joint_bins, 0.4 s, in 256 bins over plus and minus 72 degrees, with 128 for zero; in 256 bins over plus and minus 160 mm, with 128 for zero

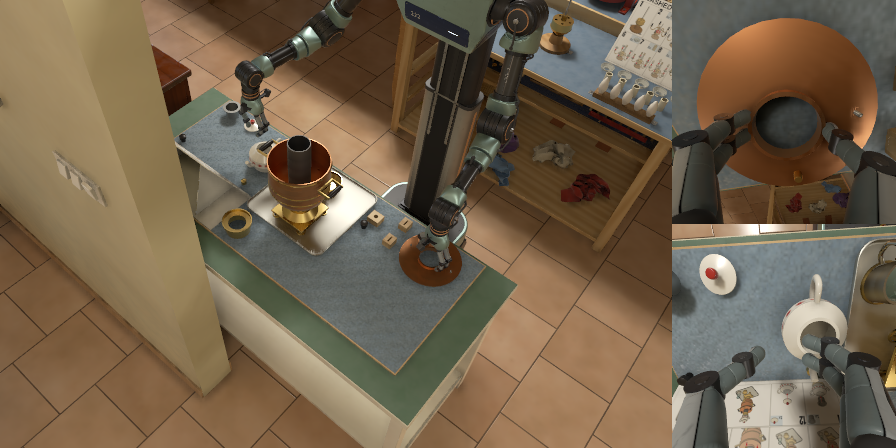R joints 18 25 67 23 -87 -99, 498 -435 149, 0 0 -100, 0 100 0, 40, tips 0 -29 145, 12 28 146, -12 27 146. L joints 13 9 59 9 -72 70, 463 321 38, 0 1 -100, -26 -96 -1, 76, tips 0 50 145, 12 -42 147, -12 -43 147. Torso joints 928. Base. Camera 1551 754 1664, -48 -37 -80, -64 77 4

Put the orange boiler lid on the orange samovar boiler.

128 128 128 128 128 128 81 128 128 128 128 128 128 128 128 128 129 130 145 129 111 130 124 128 128 128 128 128 128 128 128 128 128 128 128 128
